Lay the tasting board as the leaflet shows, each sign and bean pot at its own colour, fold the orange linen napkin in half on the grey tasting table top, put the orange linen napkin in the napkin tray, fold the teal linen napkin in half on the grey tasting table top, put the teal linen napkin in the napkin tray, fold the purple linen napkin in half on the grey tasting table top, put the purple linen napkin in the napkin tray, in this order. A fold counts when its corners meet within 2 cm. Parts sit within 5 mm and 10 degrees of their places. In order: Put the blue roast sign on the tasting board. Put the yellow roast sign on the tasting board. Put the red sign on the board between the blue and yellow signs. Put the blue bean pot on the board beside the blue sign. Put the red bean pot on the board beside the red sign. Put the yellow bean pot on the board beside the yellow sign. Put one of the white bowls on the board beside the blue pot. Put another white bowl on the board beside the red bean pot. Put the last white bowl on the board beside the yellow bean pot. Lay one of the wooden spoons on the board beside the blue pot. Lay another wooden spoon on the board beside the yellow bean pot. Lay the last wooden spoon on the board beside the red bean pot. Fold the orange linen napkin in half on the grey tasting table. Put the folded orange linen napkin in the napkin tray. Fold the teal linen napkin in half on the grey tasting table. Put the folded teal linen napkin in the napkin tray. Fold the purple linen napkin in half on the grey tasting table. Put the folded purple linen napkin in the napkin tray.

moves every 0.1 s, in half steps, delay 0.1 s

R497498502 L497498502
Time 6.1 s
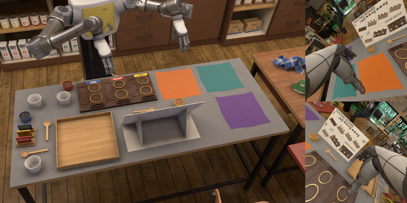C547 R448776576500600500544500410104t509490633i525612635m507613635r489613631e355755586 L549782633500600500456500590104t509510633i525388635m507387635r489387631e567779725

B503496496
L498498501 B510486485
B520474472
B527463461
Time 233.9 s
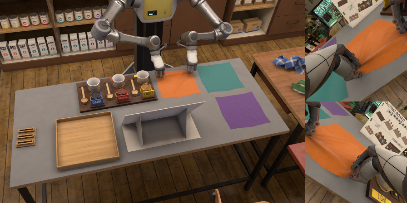C547 R525846630501600498531497405010t515529635i526557636m507554636r489544571e430771652 L575846643500600499486501599013t515469635i526439636m507439635r489456572e642815720

Rt501507499i499498499m499496498 Lt501491499i500504500m500505500
Rt501510498i499498499m499494498r500500498 Lt501492500i500505500m500505500
Rt501512498i499498499m499493498r500500497 Lt501493500i500506499m500505500
Rt501512497r500500497 Lt502491499m500505499
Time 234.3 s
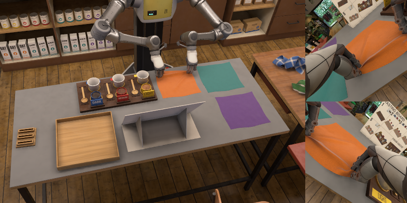C547 R525846631501600498531498405005t515531634i525552635m507552635r489544571e430771652 L575846643500600499486501599004t516465635i526444636m507444636r489456572e642815720

Rt501511497i500498499r500500497 Lt501491498i499503499m500504498
Rt501510497i500498499r500500497 Lt502486496i498505498m499507497r500500498
Rt501510498r500500497 Lt502482495i497507498m499508496r500500497
Rt501510498r500501497 Lt502483495r500500497
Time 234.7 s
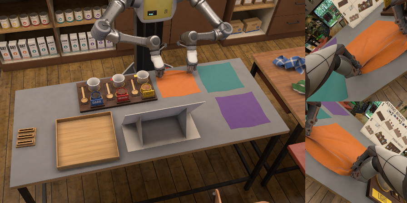C547 R525846631501600498531498405000t516534634i525551634m506550635r489544567e430771652 L575846643500600499486501599001t516463636i526447635m507445637r489456572e642815719

Rt501510498r500501497 Lt502483495r500500497
Rt501510497r500501497 Lt502484495r500500497
Rt501510497i499497499r500501497 Lt502484495r500500497
R500500500t501510497 L501504502t502484495r500499497
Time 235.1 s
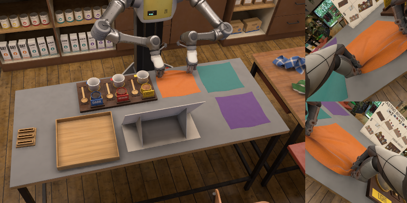C547 R525846631501600498531498405000t516535634i525551634m506551635r489545562e430771652 L575845643500600498486502599000t516462636i526446636m507446637r489456567e642815719

R499496498t501510497r500501499 L500498500t502484495r500499497
R500490497t501510497 L500492497t502484495r500499497
R501484494t501510497 L499486496t502485495r500499497
R501480492t501510497 L500482493t502485495
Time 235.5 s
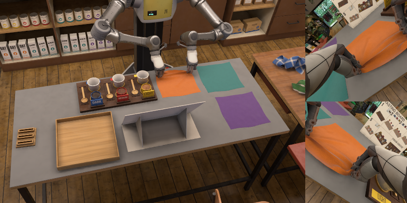C547 R525845630501600498531498405000t516535634i525550634m506551635r489546560e430771652 L575845642500600499486501599000t517461635i526447635m507446636r489455563e642815719

R500478490t501510497 L502480489t502485495r500499498
R500478487t501509497 L504480485t502485496r500499499
R502480483t501509497 L504480482t502485496
R503480480t501509498 L503480480t502485495
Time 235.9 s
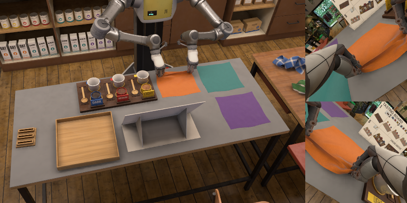C547 R525841628501600498531498405000t516536634i525551634m506551635r489546560e430768652 L575841639500600499486501599000t517461635i526447635m507446636r489454560e642813717

R502478479t501509498 L503478480t502485495
R502478479t501509498 L505478479t502485495
R503480480t501509498i499497499m500495497 L505480479t502485495e499480486
R503480480t501509498 L505480479t502485495
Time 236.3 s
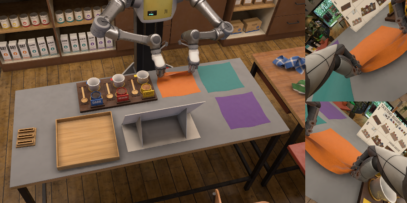C547 R526837623501600498531498405000t516536634i525551634m506551636r489546560e430765652 L576837635500600499486501599000t517461635i526447635m507446636r489454560e641810714

R502478479t501509498e509482498 L505480479t502485495
R502478479t501509497e509482498 L505478479t502485495
R502480479t501509497e509486498 L505478479t502485495
R501480482t501509497 L504482482t502485496
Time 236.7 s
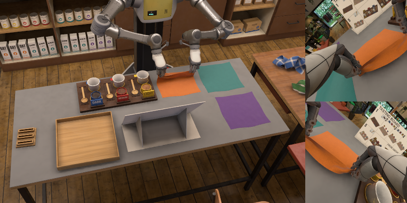C547 R527833618501600498531498405000t516537634i525552635m507551636r489546560e431761652 L577833630500600499486501599000t517461635i526447635m507446636r489454560e641806711

R500484487t501509497 L502484486t502485496
R501488492t501509498i499496499 L501488492t502485495
Rt501509498 Lt502485495
Rt501509498 Lt502485495
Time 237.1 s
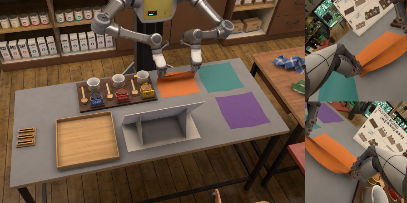C547 R527830615501600498531498405000t516536634i525551635m507551635r489546560e431759652 L578830626500600499486501599000t517461635i526447635m507446636r489454560e640804709

Rt501510497 Lt502485495
Rt501510497 Lt502485495
R500498500t501510497 L500498500t502485495
R500498497504500502500t501510497 L502500496504500499500t502485495
R502500489510500503500t501510497 L503500490510500500500t502485495
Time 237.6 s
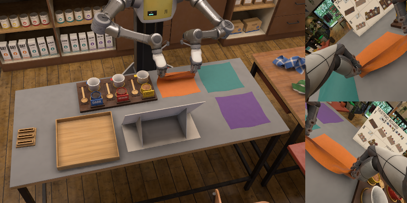C547 R527830614501600498531498405000t516537634i525551635m507551635r489546560e432759652 L578830626500600499486501599000t517461635i526447635m507446636r489454560e640804709

R503500480514500505500t501510497 L504500482514500502500t502485496
R504502475518500507500t501510497 L505500476518500504500t502485496
R505502474520500507500t501510497 L505500474520500503500t502485495
R506500471520500507500t501510497 L507500472522500503500t502485495
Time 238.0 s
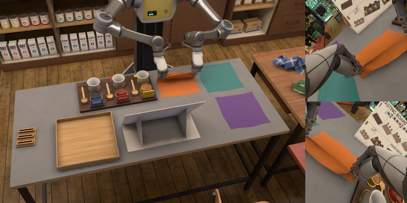C547 R528831611498600508530508405000t516537634i525551635m507551635r489546560e435757651 L579831623499600509486491599000t517461635i526447635m507446636r489454560e637801705

R504504472523500508500t501510497 L505504474524500502500t502485495
R504506472523500508500t501510497 L505506474524502502500t502485495
R505510474523500508500t501510497 L505510474525502504500t502485495
R505514474524500509500t501510497 L507514475525500504500t502485495
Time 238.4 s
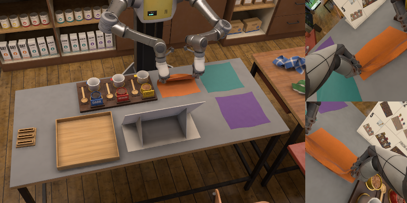C547 R529832605492597525530526408000t516537634i525551635m507551635r489546560e443755649 L580832617496596527487473595000t517461635i526447635m507446636r489454560e631796698

R505516476526500508500t501510497e563508488 L505516476524500502500t502485495
R505516479523500508500t501510497e560516490 L505514479524500502500t502485495
R502512483519500506500t501510497e556520491 L505512484521500502500t502485496
R502510489515500506500t501510497 L503510488516500501500t502485496
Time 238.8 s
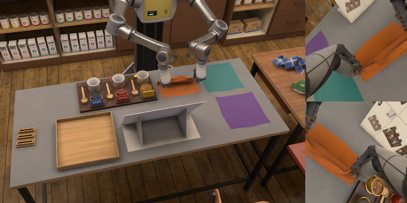C547 R530836600486589544527546416000t516537634i525551635m507551635r489546560e454757647 L581836612493588547489453587000t517461635i526447635m507446636r489454560e622792691

R502504493511500504500t501510497 L501504494508500501500t502485495
R500502497t501510497 L502502499504500499500t502485495
Rt501510497 Lt502485495
Rt501510497 Lt502485495
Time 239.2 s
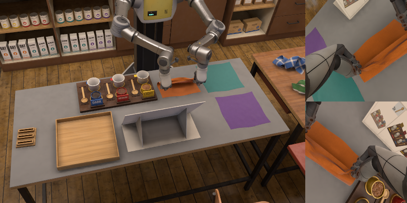C547 R530837599484585550526553419000t516537634i525551635m507551635r489546560e461760647 L582837611493585553489447584000t517461635i526446635m507446636r489454560e617790688

R500498503t501510497 Lt502485495
Rt501510497 Lt502485495
Rt501510497 Lt502485495
Rt501510497 Lt502485495
Rt501510497 Lt502485495
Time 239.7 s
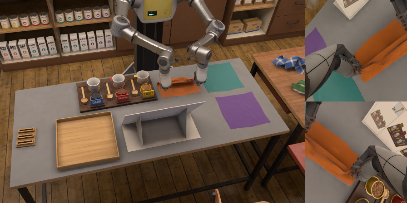C547 R530837599484585550526552419000t516537634i525551635m507551635r489546560e461760647 L582837610493585553489447584000t517461635i526446635m507446636r489454560e617790688

Rt501510497 Lt502485495
Rt501510497 Lt502485495
Rt501510497 Lt502485496
Rt501510497 Lt502485496
Rt501510497 Lt502485495
Rt501510497 Lt502485495
Rt501508498i499498499m499497498 Lt501487496i499505498m499506497r500500501
R500496500t500501499i501508502m500508500r500499504 L500496500t500497498i500495501m500495499r500502504
R500494497t498492500i502519501m500518500r500499506 L502494499t498509499i501483501m500482500r500501506
R500494497t498487501i501520501m500522501r500497508 L500494497t498515499i501480500m499479499r500503508
R500494497i500516500m499517500r500498507 L502494499t498515500i499483500r500502507
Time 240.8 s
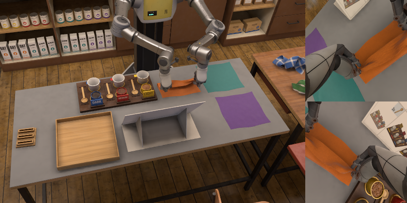C547 R530837598484585550526553419008t516536634i526560636m507560635r489545564e461760646 L582837610493585553489447584005t517461634i526440636m508439636r489455564e616789687

R500494497t499495500i499509499 L502494499t499507500i499492499r500501505
R502494499 L502494499
R502494499m500501500 L500494497
R500494497
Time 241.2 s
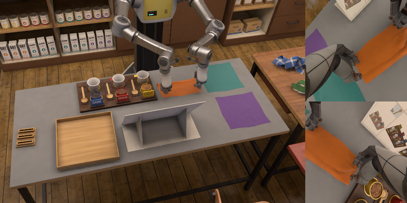C547 R531836597484585550526553419035t514525634i526576635m506576635r489543571e462760646 L582836609493585553489447584035t514475634i526424635m506423635r489457572e616788687

R500494497 L502496499
R502494499 L502494499
R502494499 L500494497
L499494498
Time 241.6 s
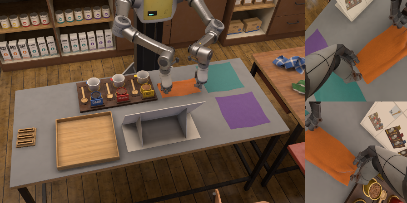C547 R531835596484585550526552419035t514525634i526577635m507577635r489543571e463760646 L582835608493585553489447584035t514475634i526424635m506423635r489457572e615788686

R501496502
hold
hold
hold
R499498506497500500500 L500498507497500500500
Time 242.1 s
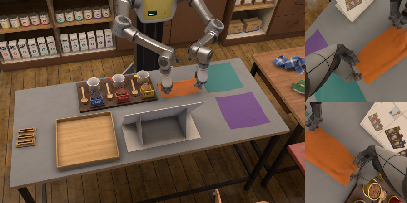C547 R531835595484585550526552419035t514525634i526577635m507577635r489543571e463759646 L582835607493585553489447584035t514475634i526424635m506423635r489457572e614787686

R497498510494500499500 L500498510494500499500
R496498515490500497500 L498498514490498500500
R494498519486502495500 L497498520484498499500
R495498526481502494500 L496498525480500497500
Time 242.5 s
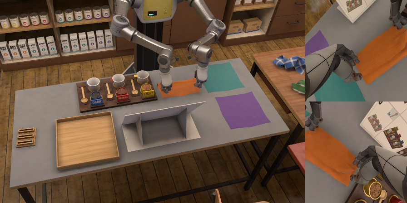C547 R531835597485588545527548416035t514525634i526577635m507577635r489543571e460758647 L582835609493588548488452587035t514475634i526424635m506423635r489457572e618789688

R494498532475500493500 L495498531476500498500e547522533
R492498536471500491500 L493500535473500497500
R491502539471500491500 L493502538470500497500
R491506539473500490500 L493506538470500497500
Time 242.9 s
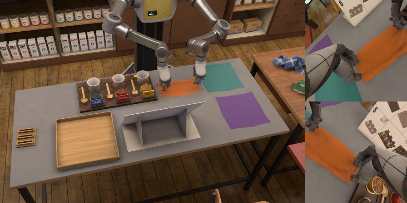C547 R529835603490596528528530409035t514525634i526577635m507577635r489543571e449756648 L581835614496595530487470594035t514475634i526424635m506423635r489457572e628794695

R495510536476500491500 L496508535472500499500
R494512532478500491500 L495512531476500498500
R496514528480500493500e476520505 L496514528479500498500
R495516526484500495500 L495516524482500499500
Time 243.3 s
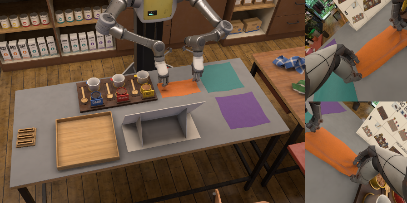C547 R529837608496599512530513405035t514525634i526577635m507577635r489543571e439758650 L580837620498599512486488598035t514475634i526424635m506423635r489457572e636801704

R497514522486500495500 L497514522484500499500
R498510517489500496500 L498510517489500498500
R497508512493500498500 L498506511493500500500
L499502506497500500500
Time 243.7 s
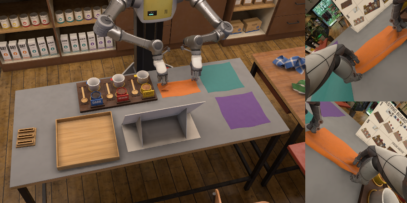C547 R528840613500600500530500405035t514525634i526577635m507577635r489543571e435762651 L579840624499600500486500599035t514475634i526424635m506423635r489457572e639807710

hold
hold
hold
R501498502497500500500t501504500i500497500m500497500 Lt501496500i500503500m500503500
R502498499t501505500i500496500m500495500 L500498500t501494500i500505500m500505500
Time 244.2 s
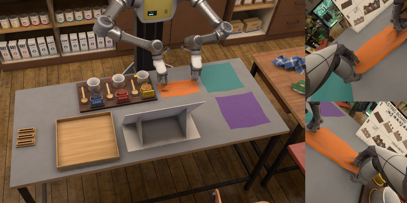C547 R528840613500600500530500405035t514525634i526577635m507577635r489543571e435763651 L579840624500600499486501599035t514475634i526424635m506423635r489457572e639808711

R503498498t501505500i500496500m500495500 L500498500497500500500m500505500
R502498496497502500500t501504500i500496500m500495500 L500498500t501495500i500505500m500505500
R502498496t501504500i500496500m500495500 L500500500499498498500i500505500m500505500
R502498496i500496500m500495500 Lt501496500i500505500m500505500
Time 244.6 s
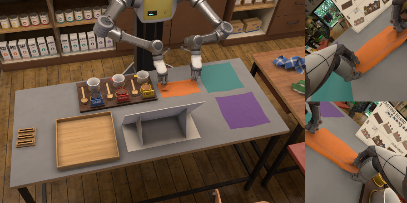C547 R528840612501600498530498405024t515531634i526572635m507571635r489543571e435764651 L579840624500600498486502599023t515469634i526429635m506429635r489457572e639808711

R503498498t501503500i500496500m500495500 L499498498t501496500i500505500m500505500
R503496498497500500500t501503500i500496500m500495500 L500498500497500500500t501496500i500505500m500505500
R503496498t501504500i500496500m500495500 L500498500t501496500i500505500m500505500
R502498499t501504500i500496500 Lt501496500
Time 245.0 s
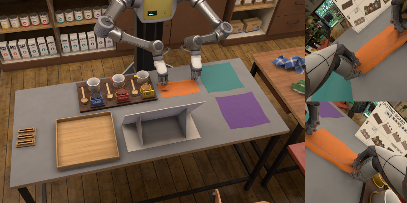C547 R529840611501600498529497404015t516534634i526567635m507565635r489543571e436764650 L579840623500600498486502599013t516464634i526435635m506435635r489457572e639808710

Rt501504500i500495500 Lt500497499i499502499m500502499r500500499
Rt500501500i499500500 Lt501493498i499504499m500504498r500500497
R501498502t500505499i499498499m500497499r500500499 Lt500501500i500499500m501500500r500499500
Rt500501500i500498500m500499500r500500501 Lt500499500i500501500m500501500r500500501
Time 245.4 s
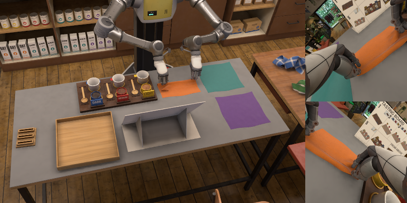C547 R529840610501600497529497404006t517539634i526562635m506561635r489543571e436764650 L579840623501600497486503599002t517458633i525440635m506440634r489457570e639808710

Rt500502500i500498500m500499500r501500500 Lt500495498i500502499m500502499r500500498
R498504501t500505498i500497499m500497499r500500498 L501502502t500493498i499504499m500503499
R498508501t500499500i500501500m500501500r499500500 L501508502t500494498r500500497
R500512503i500501501r500500501 L500512503t500497499r500500497
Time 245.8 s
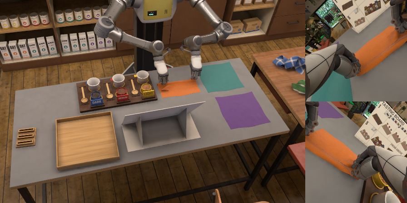C547 R530840610501600497529496404002t517542634i525560635m507559635r490543571e436765650 L579840623501600497486503599000t518455632i525442634m507442634r489456569e639809711

R500512503 L498512501t499506502i501498501m500497501r500500504
R500514503t500499501 L500512500
R501514502 L501512502r500500504
R501512502 L500510503i500499500m500499501
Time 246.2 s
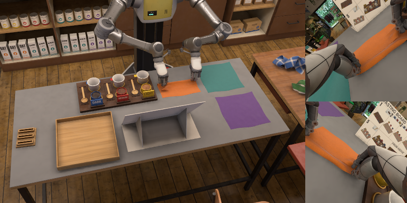C547 R529844610501600497529497404004t517540634i525561636m507560635r489543571e436767650 L579844623501600497486503599001t517458634i526441635m507441634r489457571e638810711

R498510501 L500508503
L500504503
Le499496498
hold
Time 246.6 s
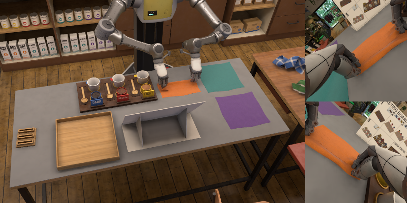C547 R530846610501600497529496404003t517541634i525561636m507560635r490543571e437769650 L579846623501600497486503599003t517459634i526440635m507440635r489457572e638811712

hold
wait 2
Lt500501500i500499500m500499500
R500500500t499495500i500503500m500504500 L502500499t499504500i500496500m500495500
R500500497t499491500i500507500m500507500 L502500496t499507500i500492500m500492500
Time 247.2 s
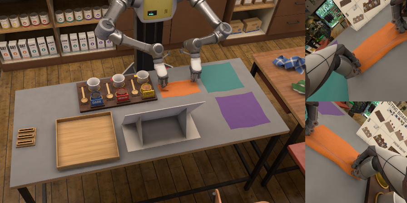C547 R530846610501600497529497404003t517541634i525561636m507560635r490543571e437768650 L579846623501600497486503599004t517460634i526439635m507440635r489457572e638811712

R501500494t498486499i500510499m500510500 L501498494t498510500i500490500m500490500
R501500494t497483499i500511500m500510500 L499498496t498513500i500489500m500489500
R501500494t497481499i500511500m500511500 L499498496t497516500i500489500m500489500
R500498497t497481499i500511500m500511500 L502498496t498515500i500489500m500489500
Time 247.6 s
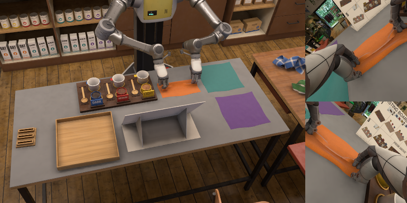C547 R530846609501600497529497404025t515529633i525571635m507571635r490543571e437769650 L580846621501600497485503599025t515470634i526428635m507428635r489457572e638810711

R500498497t497483499i500509500m500509500 L502498496t499508500m500490500
R502498496t500498501m500507500 L502498496t500501500m500492500
R502498496t501506501m500502500 L499498496m500498500
R501498494t501509501 L501498494m500501500
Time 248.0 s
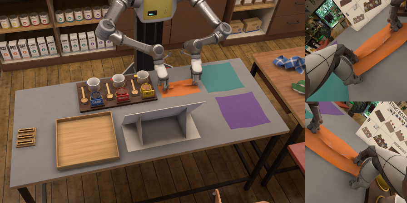C547 R530846608501600497529497404057t512510633i525583635m507583635r490543571e438769650 L580846620501600497486503599050t513483634i526418635m507415635r489457572e638810711

R501500494t501508501e509498496 L501498494m500502500
R501500494t501507501 L502498496m500502500
R501500494 L502498496m500501500
R502500493497502500500t501508500 L501498494
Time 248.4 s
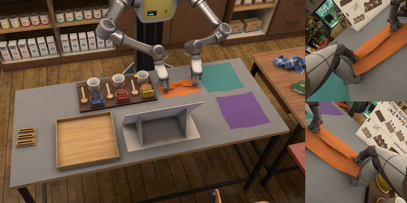C547 R530846607501600497529497404052t513515634i525583635m507583635r490543571e438768650 L580846619501600497486503599049t513482634i526417635m507416635r489457572e637810710

R502502493 L501498494
R502502496 L501498494
Rt501506499
hold
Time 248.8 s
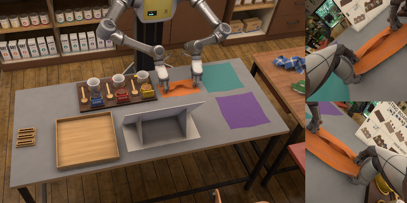C547 R531846605501600496529496404049t513518635i525583635m507583635r490543571e439768649 L581846618501600497486503599048t513482634i526417635m507417635r489457572e637810709

hold
hold
hold
hold
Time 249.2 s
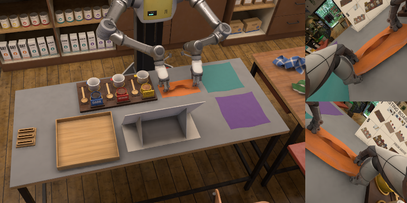C547 R531846605501600496529496404047t514520634i525583635m507583635r490543571e439768649 L581846617501600497486503599048t513482634i526417635m507417635r489457572e637810709

Rt500503499
hold
R500500500t500502500
hold
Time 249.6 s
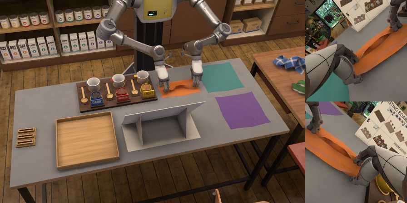C547 R531846605501600496529496404046t514520634i525583635m507583635r490543571e439768649 L581846617501600497486503599048t513482634i526417635m507417635r489457572e637810709

Rt500501500
Rt500501500
hold
Rt500501500
R500496497 L500494497
R501492494 L501490494
R502486493t500499500 L502486493
R501482494 L501482494
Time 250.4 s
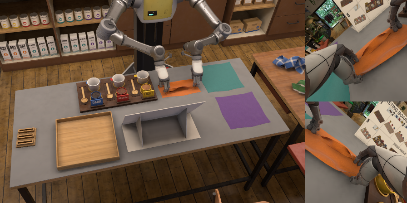C547 R531845604501600496528496404046t514520634i525583635m507583635r490543571e440768649 L581845616501600497485503599048t513482634i526417635m507417635r489457572e636809709

R501478494 L502478496
R500476497t500499500 L500476497
R502478499 L502478499e500484493
R501482502 L500482500e501486494
